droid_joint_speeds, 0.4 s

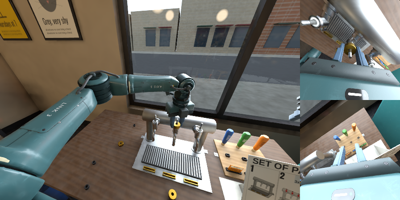R joints 125 72 -107 107 -101 84 54, 498 -404 380, 49 -18 -85, -34 -94 1, 31. L joints 100 10 -96 78 -81 87 95, 494 -5 261, 2 0 -100, 47 -88 1, 35. Torso joints 413. Base. Head 15 30. Camera 116 24 606, 83 23 -51, 26 -96 0

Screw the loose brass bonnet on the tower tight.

[0.00, 0.00, 0.00, 0.00, 0.00, 0.00, 0.00, 0.72, -0.04, 0.00, 0.05, -0.01, -0.05, 0.04, -1.17, 0.77, 0.000, 0.000, 0.000, 0.000, 0.00, 0.00]
